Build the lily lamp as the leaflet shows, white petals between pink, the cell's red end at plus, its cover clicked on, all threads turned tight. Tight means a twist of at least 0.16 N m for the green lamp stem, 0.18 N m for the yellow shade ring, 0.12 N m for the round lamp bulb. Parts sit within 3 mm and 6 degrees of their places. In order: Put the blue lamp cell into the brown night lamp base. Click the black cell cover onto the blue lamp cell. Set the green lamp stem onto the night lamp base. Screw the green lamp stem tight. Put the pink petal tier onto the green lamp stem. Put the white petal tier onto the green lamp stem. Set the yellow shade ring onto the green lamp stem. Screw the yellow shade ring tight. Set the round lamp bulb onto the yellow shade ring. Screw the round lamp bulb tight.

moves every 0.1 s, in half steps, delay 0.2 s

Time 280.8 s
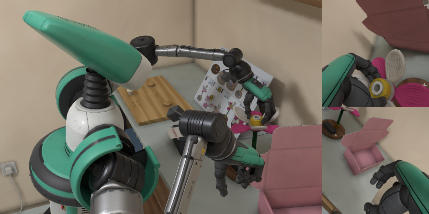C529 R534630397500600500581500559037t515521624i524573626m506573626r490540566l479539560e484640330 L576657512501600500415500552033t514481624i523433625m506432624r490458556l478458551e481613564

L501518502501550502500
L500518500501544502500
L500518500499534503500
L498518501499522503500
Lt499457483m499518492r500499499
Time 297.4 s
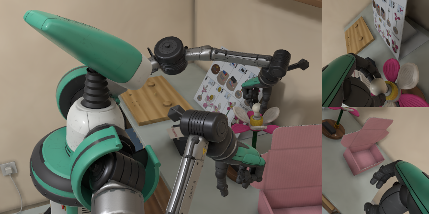C529 R535630397500600500581500559037t515521624i524573626m506573626r490540566l479539560e484640330 L576647513500600501533500406028t515475624i523432625m506432625r490458556l478458551e505602519

hold
L500502500500518500500
L500502500500540500500
L502502499498566501500
L502502499498584501500
L502502499499598498500e450470586
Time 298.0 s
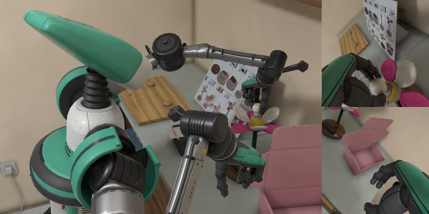C529 R535630397500600500581500559037t515521624i524573626m506573626r490540566l479539560e484640330 L576647513500600501516501401028t515475624i523432625m506432625r490458556l478458551e504600522

L502502499499604498500
L500502500500608500500
L503502501498608501500e442504587
L503502501498608501500
L501502502497606499500i500505498m499506498r500499500
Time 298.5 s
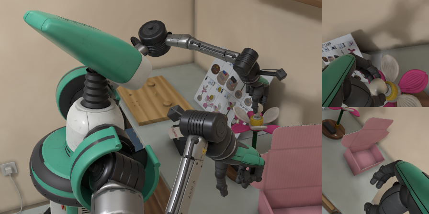C529 R535630397500600500581500559037t515521624i524573626m506573626r490540566l479539560e484640330 L576647513500600501436501424028t515475624i523432625m506432625r490458556l478458551e492595543

L501504502499606498500e455540565
L501502502499606498500
L503502501500606500500
L503504503498606501500
L501504504498606501500e512552509
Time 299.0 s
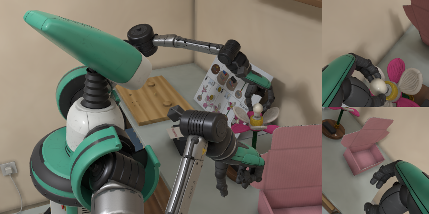C529 R535630397500600500581500559037t515521624i524573626m506573626r490540566l479539560e484640330 L576647513500600501400500506028t516476624i524432625m505433625r490457556l478458551e481602560

Re497498499 L501504504498606501500
L503506501498606501500
L503506501498606501500
L500506500498602501500t498486497m501505499
L500506500499596503500
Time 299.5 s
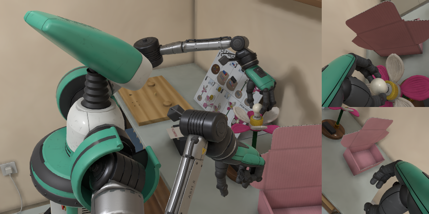C529 R535630397500600500581500559037t515521624i524573625m506573626r490540566l479539560e484640330 L576647513501600501444500583028t517475624i524432625m505433625r490457556l478458551e485613560

L499506498499580503500
L499506498499560503500
L497506499501532502500t497487497i499507499
L497506499501512504500
hold
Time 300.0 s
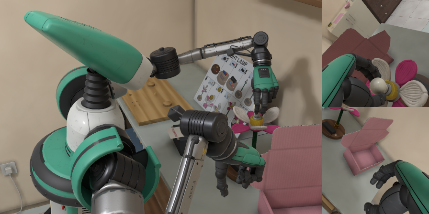C529 R535630397500600500581500559037t515521624i524573626m506573626r490540566l479539560e484640330 L576647513502600499509500600028t516475624i524432625m506432625r490457556l478458551e501617541

hold
L502504499501500502500
hold
L499504498
hold
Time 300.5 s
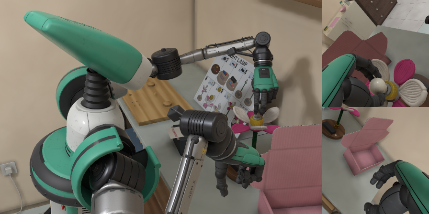C529 R535630397500600500581500559037t515521624i524573626m506573626r490540566l479539560e484640330 L576647513501600500511500599028t514475624i524432625m506432625r490457556l478458551e501617540

Lt501487497i499505499m499507498
Lt502486497i499506499m499508498
hold
Lt501489498i500505499m500505498
L500496500t500496499i500501499m500501499
L500494500t500501500i500499500m500499500
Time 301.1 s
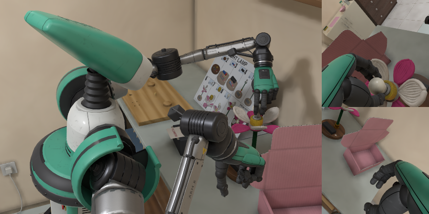C529 R535630397500600500581500559037t515521624i524573626m506573626r490540566l479539560e484640330 L576648513500600500510500599025t514474624i524433625m505434625r490457556l478458551e502617540

Lt500501500i500498500m500498500
L499494498500498500500t500502500i500498500m500498500e498490501
L499496498500490500500t500502500i500498500m500497500
L500498500500476500500t500505500i499495500m500494500r500501501l500501501
L501500502500448500500t500506499i499495500m501494500r500500503l500500503
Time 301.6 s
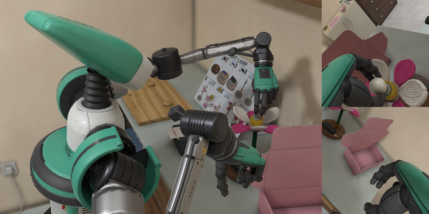C529 R535630397500600500581500559037t515521624i524573626m506573626r490540566l479539560e484639330 L576647513500600500508500600032t514477625i525430625m505431625r490457556l478458551e501616541

L501498502500422500500t501505500r500501504l500501504
L501496502500402500500t501502500i500498500r500503505l501502506e425488587
L501496502499392498500t501500500r500503504
L500496500499390498500t500499500r500502504l500501502
L498498501499392498500t500499500l500500502e448454534
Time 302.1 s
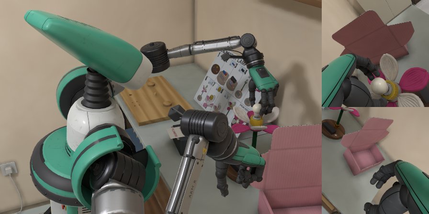C529 R535630397500600500581500559037t515521624i524573626m506573626r490540566l479539560e484640330 L576647513499600501453499588043t515483624i524425625m506425625r490459561l478460556e491616555

L500496500499392498500r500500502
L500496500499392498500r500500502
L499498498499390498500
L499498498500388500500r500499501l501501501e520444456
L500498500500386500500
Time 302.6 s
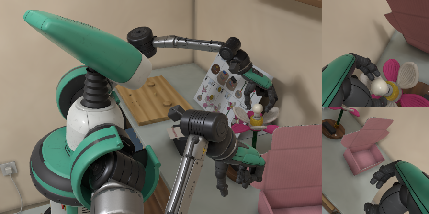C529 R535630397500600500581500559037t515521624i524573626m506573626r490540566l479539560e483639330 L576647513500600500401500514042t515482624i524425625m506425625r490461565l478460559e480605562

L502496499501386502500e549456425
L502496499501384502500
L499498498503384501500e562480405
L497502499503384501500
L497498499503386501500
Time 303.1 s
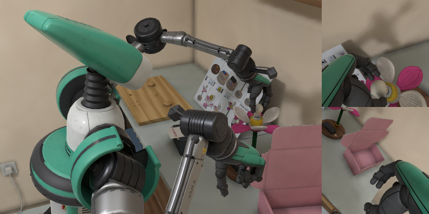C529 R535630397500600500581500559037t515521624i524573626m506573626r490540566l479539560e484639330 L576647513500600499441499419042t515482624i524425625m506425625r490460566l479461560e491593543

L497500499501392504500
L496500499499402504500e548534410
L495502498499426503500
L497500497501452502500
L497500499501476502500
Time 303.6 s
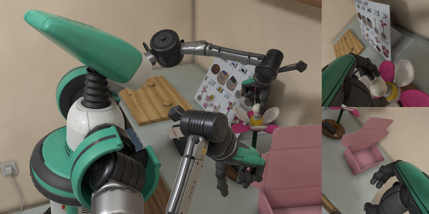C529 R535630397500600500581500559037t515521624i524573626m506573626r490540566l479539560e483639330 L576647514500600500518500402042t515482624i524425625m506425625r490460566l479461560e502598525

hold
hold
hold
Lt500495500i500504500m500505500
hold
Lt500495500i500504500m500505500
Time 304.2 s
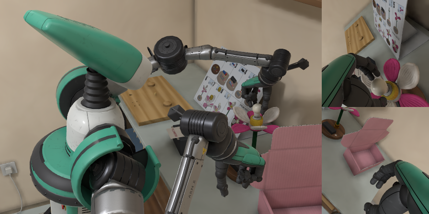C529 R535630397500600500581500559037t515521624i524573626m506573626r490540566l479539560e484639330 L576647513500600500533500406042t515482624i524425625m506425625r490460566l479461560e505601519

Lt500496500i500504500m500505500
Lt500496500i500504500m500505500
Lt500499500i500502500m500501500
Lt500495499m500502499l500500499
Lt501490497i499503499m500504498r500500497l500500497
Lt501486496i499505498m500506497
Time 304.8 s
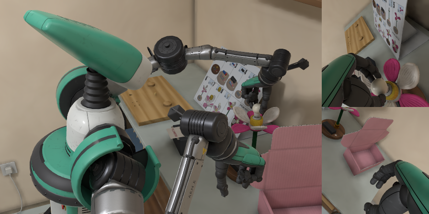C529 R535630397500600500581500559037t515521624i524573626m506573626r490540566l479539560e484639330 L576647513500600500533500406029t515476624i524431625m506432625r490460566l479461559e505601519

Lr500500497l501500497
L500500500500506500500t501487497i499507499m500507498r500500497l501499497
L501500502500524500500
L501498502500546500500r500500497l500500498
L501500502499572498500t501487497r499500497l500500498
L503500501499588498500
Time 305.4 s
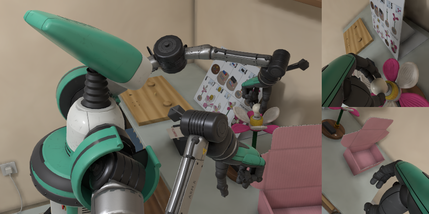C529 R535630397500600500581500559037t515521624i524573626m506573626r490540566l479539560e484639330 L576647513500600500523500403027t515474624i523432625m506433625r491460561l479460555e503599523

L503500501499600498500r500499497l500499498
L503500501500604500500e446484586
L503500501500606500500
L503502501500606500500t501486497r499499499l500499499
L503502501499606498500e446520579
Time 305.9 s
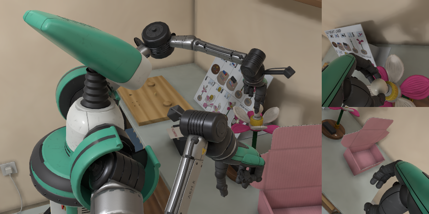C529 R535630397500600500581500559037t515521624i524573626m506573626r490540566l479539560e484640330 L576647513500600500454500411026t515475624i523433625m506433625r490459557l479460552e494594540

L503502501497606499500
L503502501497606499500r500498499l500499499
L503504501498606501500e470544547
L503504501500606500500
L503504501500606500500
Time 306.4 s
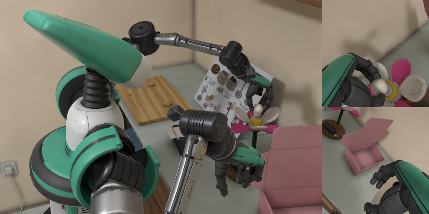C529 R535630397500600500581500559037t515521624i524573626m506573626r490540566l479539560e483639330 L576647513500600500401500483026t515475624i523433625m506434625r490458556l478458551e482600558

L503506501498606501500
L503506501496606501500
L502508499496606501500
L500508500498606501500e564530447
L499508498499602503500e571514425
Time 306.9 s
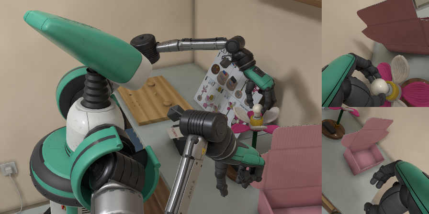C529 R535630397500600500581500559037t515521624i524573626m506573626r490540566l479539560e484640330 L576647513500600501427499568026t516475624i523433625m506434625r490457556l478458551e483612562

L499508498499592503500e571506415
L499508496499574503500e561502416
L497508497499550503500
L497508499501526504500
Lt498486496m500505498
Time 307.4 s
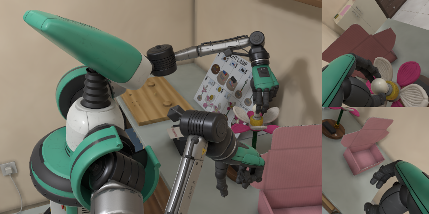C529 R535630397500600500581500559037t515521624i524573626m506573626r490540566l479539560e484640330 L576647513502600500499500600026t516474624i523432625m506433625r490457556l478458551e498616545

hold
hold
L499506498t500489498i500505499m500505499
L499504498t500495499i500502499m500502499
Lt501500500i500499500m500499500
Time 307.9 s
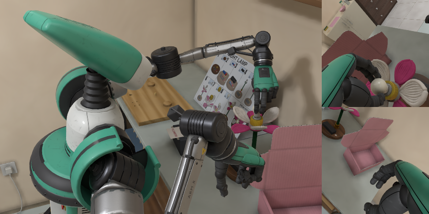C529 R535630397500600500581500559037t515521624i524573626m506573626r490540566l479539560e484640330 L576647513501600500511500599026t514474624i523432625m506433625r490457556l478458551e501616540

L499504498499498503500t500501500
L499504498499488503500t500502500i500498500m500498500
L499502498499474503500t500502500i500497500m500498500
L501502502501448502500t500504500i500495500m500495500
L501500502500424500500t501505500i500495500m500494500r500501502l500501501e440496581
L499498503498404501500r500502506l501502505
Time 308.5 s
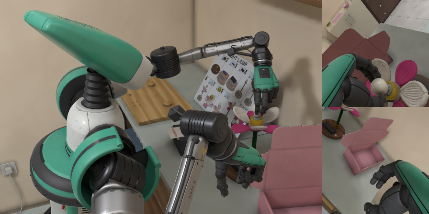C529 R535630397500600500581500559037t515521624i524573626m506573626r490540566l479539560e484640330 L576647513501600500503500600032t514477624i524430625m506431625r490457556l478458551e500616543

L498494501498392501500r500502504l501503505
L498498501498388501500r500502507l501502506e436466553
L499498498499390498500l500500503
L499498498499392498500r500500505l500500503
L501496497499392498500t500499500r500500502
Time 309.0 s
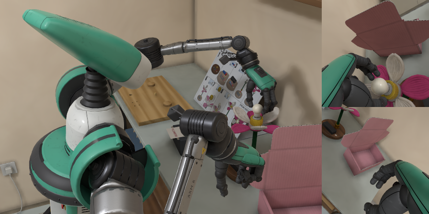C529 R535630397500600500581500559037t515521624i524573626m506573626r490540566l479539560e483639330 L576647513499600501430499571042t515482624i524425625m506425625r490459561l479461556e484612561

L499496498500390500500e503442473
L499498498500388500500l500500501
L500498500500386500500e534446441
L502498499500384500500
L500498500503384501500
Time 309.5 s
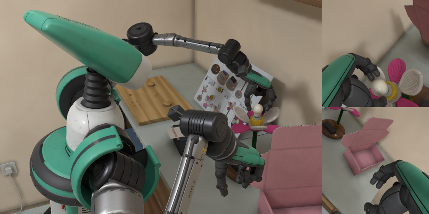C529 R535630397500600500581500559037t515521624i524573626m506573626r490540566l479539560e484640330 L576647513500600500401500485042t515482624i524425625m506425625r490460566l478461559e481599559

L500500500503384503500e563484405
L500500500501384504500
L499498498501386502500
L496500499501392502500e556526407
L495502498501402504500
